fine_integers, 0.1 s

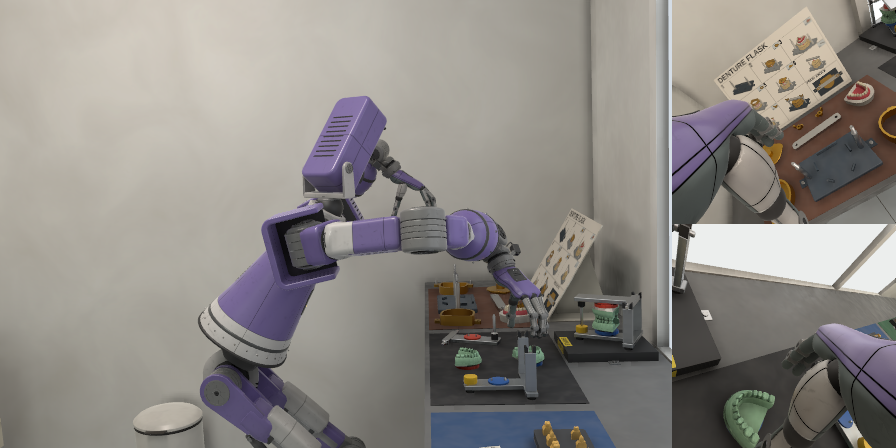R 571 -192 89, 0 0 -100, 58 -82 0, 85, tips 15 -3 124, 21 97 126, 4 97 125, -13 97 121. L 320 419 292, 0 0 -100, -100 0 0, 96, tips 15 12 123, 21 -106 124, 4 -106 125, -13 -107 122. Base. Camera 344 -1876 558, -11 99 -12, 99 11 -6
57136,-19186,8933,29915,9496,-40,8512,1476,-334,12424,2124,9675,12566,418,9681,12549,-1272,9721,12123,31966,41912,29158,-22205,22215,14,9600,1500,1200,12308,2112,-10567,12423,398,-10621,12530,-1256,-10690,12154,0,0,0

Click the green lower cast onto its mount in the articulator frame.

57512,-18772,8016,30076,8905,60,8506,1488,-284,12417,2121,9692,12563,444,9725,12552,-1269,9739,12121,31952,41904,29182,-22205,22215,-1,9600,1500,1200,12308,2112,-10567,12423,398,-10621,12530,-1256,-10690,12154,-1,-5,1
